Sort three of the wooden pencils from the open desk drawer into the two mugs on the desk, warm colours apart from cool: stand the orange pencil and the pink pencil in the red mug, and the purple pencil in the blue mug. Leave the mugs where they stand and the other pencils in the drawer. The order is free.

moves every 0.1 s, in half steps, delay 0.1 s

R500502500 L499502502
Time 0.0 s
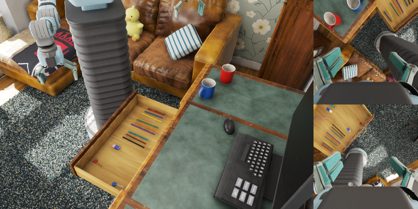C546 R399667444500600500404500471120e382630498 L539650552500600500404500471120e533594612

L500502500
L506506494496498500500
L514512488491494499500
L524518479486490501500
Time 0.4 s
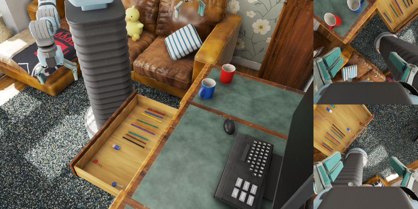C546 R399667443500600500404500471120e382630498 L541651551500600497405499469120e533597612

L533526468480486502500
L539534458476480502500e507574497
L541542450473476502500e505592487
L539552439472474504500e501606475
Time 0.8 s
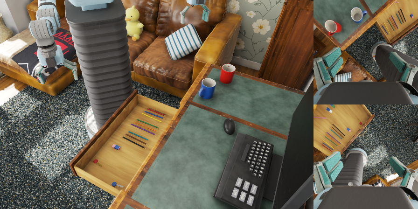C546 R399667444500600500404500471120e382630498 L548657543499598481410491458120e535612611

L534562427473472507500
L523570416473470510500
L505580403476470513500
L483582392482472515500
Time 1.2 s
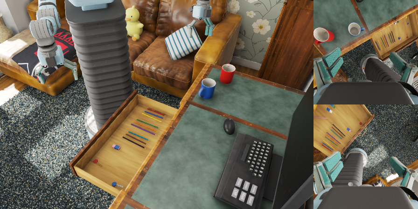C546 R399667444500600500404500471120e382630498 L553672526495593463422473443120e531637599

L458584379487474518500
L434578372494478517500
L415564372502478515500
L399550377511478516500
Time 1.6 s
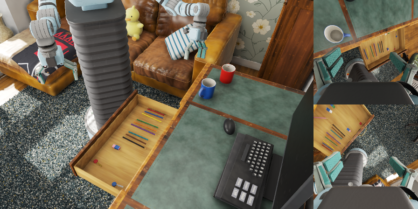C546 R399667443500600500404500471120e382630498 L541688500488590459437461433120e517654573

L389530389521478512500
L382510406526480506500
L383490423529484501500
L392476442528488496500
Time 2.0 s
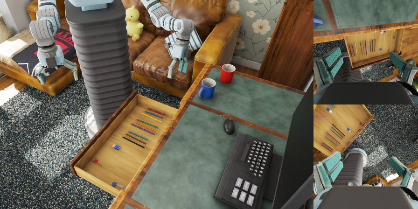C546 R399667443500600500404500471120e382630498 L517691480487596474450471418120e498651547

L403468456526490492500
L419466468520492491500
L438470479514496492500
L458478489510498495500
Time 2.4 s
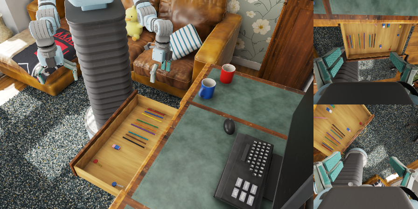C546 R398667443500600500404500471120e382630498 L499684473494599489454488412120e484643535

L477488496507500497500
hold
hold
hold
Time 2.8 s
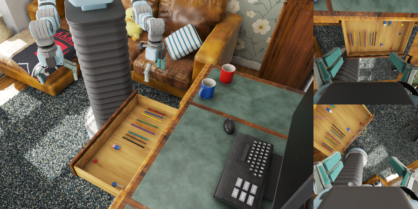C546 R399667443500600500404500471120e382630498 L496683472496600492454491412120e482640533

hold
hold
L500504500
hold
hold
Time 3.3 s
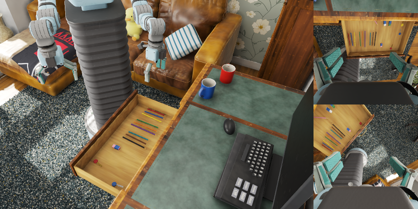C546 R399667443500600500404500471120e382630498 L497683472496600492454491412120e482641533

hold
R500504500 L500504500
R499510502e500504500 L500510500e500506500
R499518502e500514500 L500518500e500516500
R500528500e501522498 L500528500e501524498
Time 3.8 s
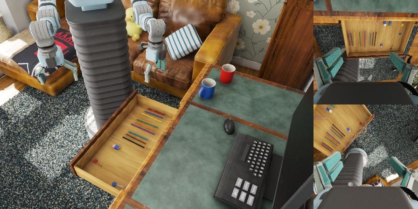C546 R398669444500600500404500471120e382631498 L497685472496600492454491412120e482642533

R500534500e501528498 L500534500e501530498
R500540500e501534498 L500540500e501536498
R500546500e500540500 L500548500e500542500
R500552500e500544500 L500554500e500544500
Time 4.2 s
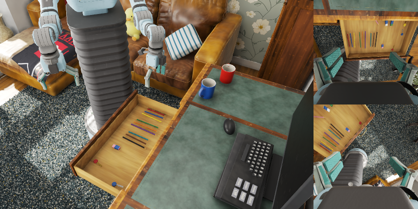C546 R399678443500600500404500471120e382639498 L497693472496600492454491412120e482650533

R500554500e500546500 L500554500e500544500
R500548500e500542500 L500546500e500542500
R500546500e500540500 L500544500e500542500
R500544500e501540498 L500544500e500540500
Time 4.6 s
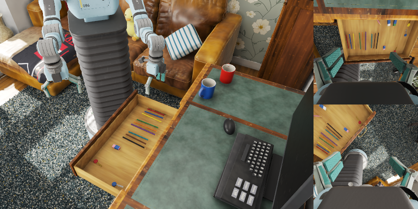C546 R399688443500600500404500471120e382650498 L497704472496600492454491412120e482660533

R500546500e501540498 L500546500e501542498
R500544500e501540498 L500544500e501542498
R500544500e501540498 L500544500e501542498
R499548502e500542500 L500548500e500542500
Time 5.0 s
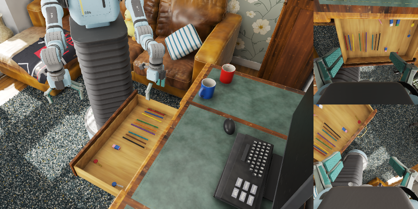C546 R399698443500600500404500471120e382659498 L497713472496600492454491412120e482670533

R499546502e500540500 L500546500e500540500
R500542500e501536498 L500542500e500538500
R500544500e501536498 L500544500e500540500
R500544500e501538498 L500544500e500540500
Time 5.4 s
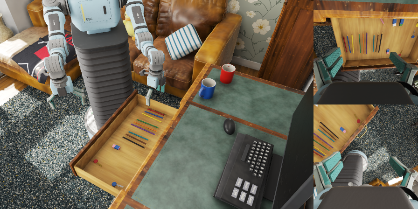C546 R398707443500600500404500471120e382668498 L497723472496600492454491412120e482679533

R500546500e500540500 L500546500e500542500
R500546500e500540500 L500546500e500542500
R500544500e500540500 L500544500e500540500
R500544500e500538500 L500544500e499540497
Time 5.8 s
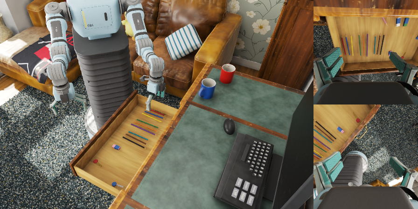C546 R398716443500600500404500471120e382678498 L497732472496600492454491412120e482689533

R500544500e500540500 L500544500e500540500
R499546502e500542500 L500548500e500542500
R500544500e500538500 L500544500e500540500
R500544500e501538498 L500544500e500540500
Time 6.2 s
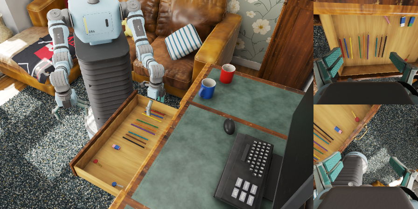C546 R398725443500600500404500471120e382687498 L497741472496600492454491412120e482698533

R502546501e501540498 L500544500e498542499
R502548501e500542500 L500546500e498542499
R500546500e500540500 L500546500e500542500
R500546500e500540500 L500548500e500542500
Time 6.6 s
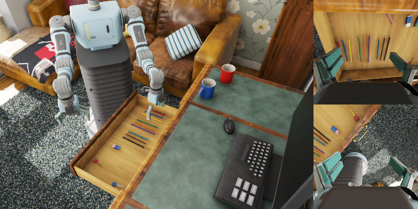C546 R399735443500600500404500471120e382697498 L497751472496600492454491412120e482707533

R499546502e500540500 L500548500e500542500
R500542500e500538500 L500542500e500538500
R500540500e501536498 L500538500e499538497
R500534500e499532497 L500532500e499536497
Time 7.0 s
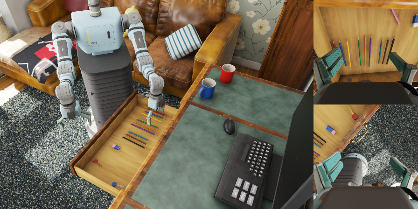C546 R399744443500600500404500471120e382706498 L497759472496600492454491412120e482716533

R499526502e501524498 L500526500e499528497
R500516500e501512498 L500518500e499514497
R500508500 L500510500
hold
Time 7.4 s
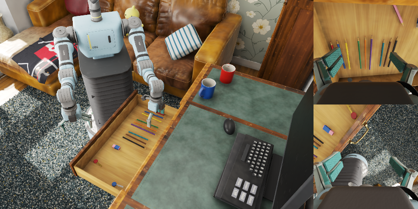C546 R399747443500600500404500471120e382710498 L497763472496600492454491412120e482721533

hold
hold
L500518500497498501460
L501532498497498501460
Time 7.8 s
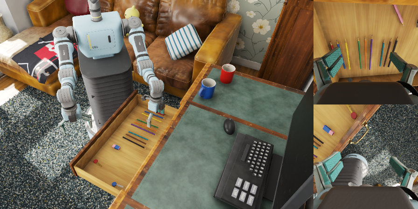C546 R399747443500600500404500471120e382710498 L497764472495599491455490411118e482721533

L501542498496500502460
L501544498495500501460
L503544499495500501460
L503538499496500502460
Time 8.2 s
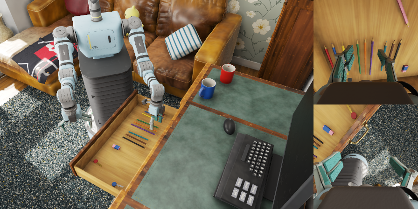C546 R399747443500600500404500471120e382710498 L497773472494599488455487412054e482725535

L501522498497500501462
hold
L500502500
hold
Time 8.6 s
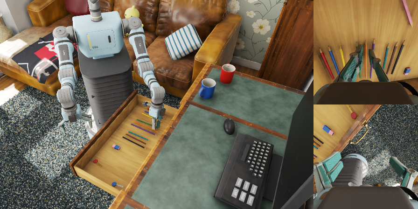C546 R399747443500600500404500471120e382710498 L497775472494599487455486412016e482726536

hold
L499522497500500500496
L497540493
L496540495
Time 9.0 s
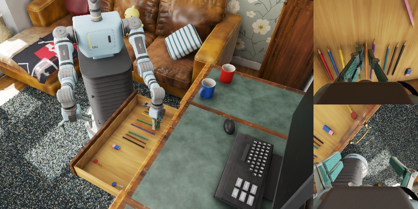C546 R399747444500600500404500471120e382710498 L497779471494599487455486412012e482726536

L498528496
hold
hold
hold
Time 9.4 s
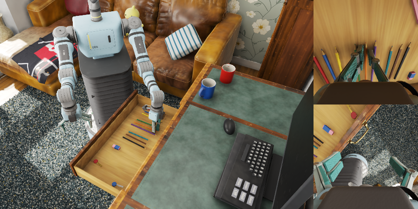C546 R399747444500600500404500471120e382710498 L497782471494599487455486412012e482726535

L501510498500500500488
hold
hold
hold
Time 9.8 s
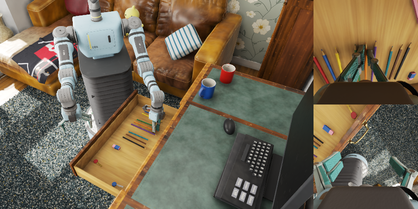C546 R398747444500600500404500471120e382710498 L497782471494599487455486412006e482725535

hold
hold
L498490496498502499500
L500470493496502500500
L501450494493502500500
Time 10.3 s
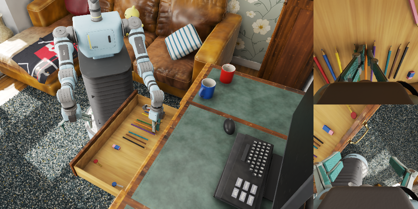C546 R399747443500600500404500471120e382710498 L497779470494599486454485412006e482726536

L503436495489502498500
L507420497485502498500
L513410498481504496500
L523402500475504495500
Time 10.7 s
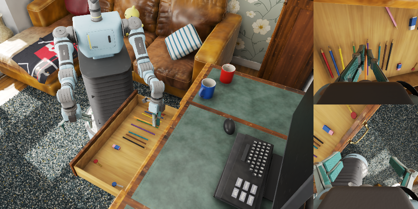C546 R399747444500600500404500471120e382710498 L498762469496596474452475416006e483729538

L533406503474504494500
L545410511473502491500
L557416518470500487500
L568428527473496484500
